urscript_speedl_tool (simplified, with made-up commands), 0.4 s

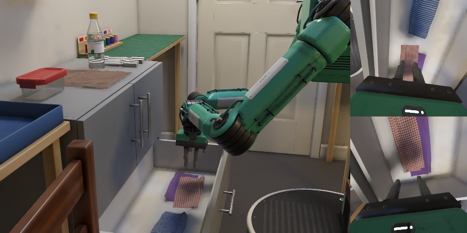R 92 667 1549, 1 100 0, -97 1 23, 47. L 55 639 1350, -5 100 1, -97 -5 23, 23. Base. Camera 1127, 0 32 95, 100 0 0

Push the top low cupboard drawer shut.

right: speedl(in_tool([-0.007, -0.006, -0.076, -0.02, 0.01, 0.00]), a=5)
right: rq_move(131)
left: speedl(in_tool([0.025, -0.065, -0.087, -0.37, 0.01, 0.00]), a=5)
left: rq_move(223)
set_base([0.000, 0.000, 0.000])
